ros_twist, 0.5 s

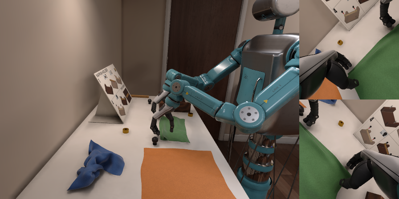R 530 -119 36, -26 0 -97, 96 7 -26, 46, tips 15 16 124, 21 77 125, 4 77 125. L 531 99 37, -25 0 -97, -96 8 25, 46, tips 15 -16 125, 21 -77 125, 4 -77 125. Base. Camera 605 895 436, 0 -95 -30, -100 -2 4

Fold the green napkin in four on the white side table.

right_twist: {linear: {x: 0.017, y: 0.055, z: 0.051}, angular: {x: 0.10, y: -0.09, z: 0.73}}
right_gripper: {position: 0.046}
right_thumb: {thumb_x: 0.000, thumb_y: 0.000, thumb_z: 0.000}
right_index: {index_x: 0.000, index_y: 0.000, index_z: 0.000}
right_middle: {middle_x: 0.000, middle_y: 0.000, middle_z: 0.000}
left_twist: {linear: {x: -0.058, y: -0.056, z: 0.053}, angular: {x: -0.10, y: -0.10, z: -0.72}}
left_gripper: {position: 0.046}
left_thumb: {thumb_x: 0.000, thumb_y: 0.000, thumb_z: 0.000}
left_index: {index_x: 0.000, index_y: 0.000, index_z: 0.000}
left_middle: {middle_x: 0.000, middle_y: 0.000, middle_z: 0.000}
cmd_vel: {linear: {x: 0.000, y: 0.000}, angular: {z: 0.000}}
